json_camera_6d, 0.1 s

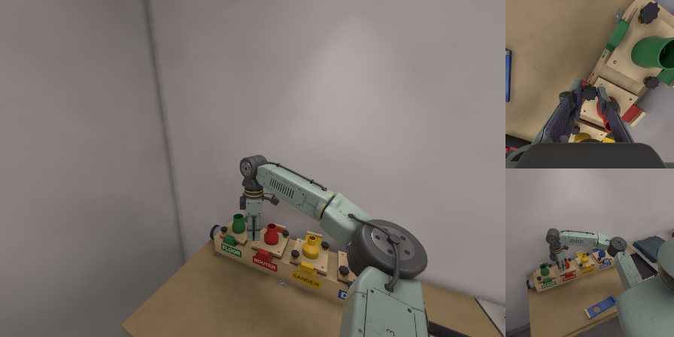R 3 229 605, 0 96 29, -1 -29 96, 26. Base. Camera 570, 0 -96 -29
{"arm": {"position": [0.003, 0.229, 0.605], "rotation": [-1.000, 0.001, -0.015, -0.015, -0.289, 0.957], "gripper": 0.026}, "base": [0.000, 0.000, 0.000]}

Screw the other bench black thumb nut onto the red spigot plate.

{"arm": {"position": [0.011, 0.224, 0.630], "rotation": [-1.000, 0.002, 0.003, 0.002, -0.295, 0.956], "gripper": 0.022}, "base": [0.000, 0.000, 0.000]}
